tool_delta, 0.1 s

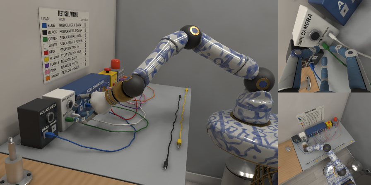R -205 355 767, -80 56 22, 54 83 -13, 32, tips 0 -24 146, 22 12 147, -21 11 146. Base. Camera 433, 2 32 95, 100 -7 0

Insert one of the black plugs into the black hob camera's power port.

R497502489499496497507t500496500i503502500m497503500 B500500500
